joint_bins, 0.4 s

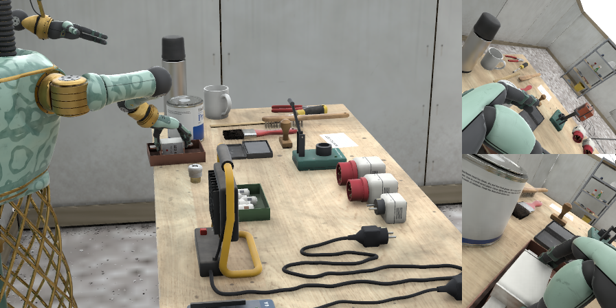R joints 90 14 64 90 41 77 -43, 503 -67 34, 28 15 -95, 77 -62 13, 62, tips 13 3 105, 18 80 107, 3 76 105. L joints 144 75 58 129 117 25 -83, 369 80 342, -1 -99 -11, -95 -3 32, 81, tips 13 10 103, 18 -89 104, 3 -89 105. Torso joints 748. Camera -959 -1463 718, 73 59 -33, 63 -78 -2

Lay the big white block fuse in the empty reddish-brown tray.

128 128 128 129 128 129 129 255 128 118 127 128 135 126 128 134 128 128 129 128 128 128 129 128 255 128 128 128 128 128 128 128 128 128 128
